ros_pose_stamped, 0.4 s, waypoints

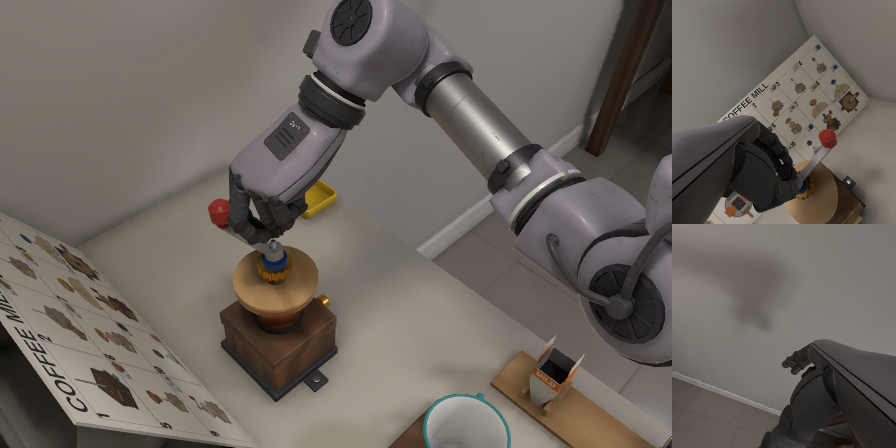R 487 -386 1169, 0 0 -100, 100 0 0, 96, tips 15 -12 123, 26 105 124, 5 106 125, -16 106 122, -40 102 103. L 354 423 988, 1 0 -100, 2 -100 0, 18, tips 15 -30 124, 22 -63 125, 5 -63 125, -12 -43 55, -28 -40 51. Base. Camera -80 621 1455, 60 -38 -70, -52 -85 2
right_pose: {position: {x: 0.4866, y: -0.3858, z: 1.1694}, orientation: {x: -0.707, y: -0.707, z: 0.000, w: 0.001}}
right_gripper: {position: 0.0960}
right_thumb: {thumb_x: 0.0150, thumb_y: -0.0120, thumb_z: 0.1231}
right_index: {index_x: 0.0259, index_y: 0.1054, index_z: 0.1244}
right_middle: {middle_x: 0.0050, middle_y: 0.1063, middle_z: 0.1253}
right_ring: {ring_x: -0.0161, ring_y: 0.1062, ring_z: 0.1217}
right_little: {little_x: -0.0397, little_y: 0.1020, little_z: 0.1032}
left_pose: {position: {x: 0.3539, y: 0.4229, z: 0.9884}, orientation: {x: 1.000, y: 0.008, z: 0.005, w: 0.001}}
left_gripper: {position: 0.0180}
left_thumb: {thumb_x: 0.0149, thumb_y: -0.0302, thumb_z: 0.1242}
left_index: {index_x: 0.0219, index_y: -0.0632, index_z: 0.1253}
left_middle: {middle_x: 0.0050, middle_y: -0.0633, middle_z: 0.1248}
left_ring: {ring_x: -0.0118, ring_y: -0.0430, ring_z: 0.0553}
left_little: {little_x: -0.0277, little_y: -0.0398, little_z: 0.0507}
base: {forward: 0.0000, left: 0.0000, turn_left: 0.000}

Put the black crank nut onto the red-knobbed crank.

right_pose: {position: {x: 0.4868, y: -0.3861, z: 1.1695}, orientation: {x: -0.707, y: -0.707, z: 0.000, w: 0.000}}
left_pose: {position: {x: 0.3507, y: 0.4275, z: 0.9885}, orientation: {x: 1.000, y: 0.020, z: 0.001, w: -0.002}}
left_gripper: {position: 0.0034}
left_thumb: {thumb_x: 0.0169, thumb_y: -0.0461, thumb_z: 0.1194}
left_index: {index_x: 0.0209, index_y: -0.0551, index_z: 0.1232}
left_middle: {middle_x: 0.0050, middle_y: -0.0561, middle_z: 0.1221}
left_ring: {ring_x: -0.0116, ring_y: -0.0426, ring_z: 0.0556}
left_little: {little_x: -0.0275, little_y: -0.0399, little_z: 0.0507}
base: {forward: 0.0001, left: 0.0001, turn_left: 0.000}
